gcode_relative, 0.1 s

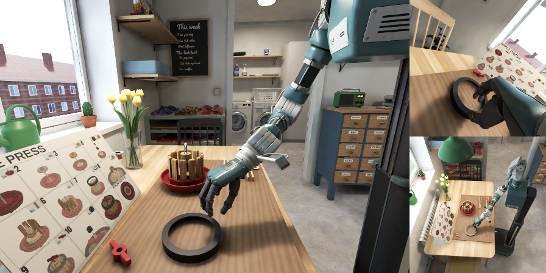R 368 174 826, 19 18 -96, 73 63 26, 27, tips 15 26 124, 24 68 126, 6 67 125, -10 40 66, -22 39 59. Base. Camera 254 612 1136, 31 -92 -24, -95 -31 -1

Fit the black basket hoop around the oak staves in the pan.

G91 G1 X0.2 Y0.0 Z-6.1 A0.0 B0.0 C0.0 S26.5
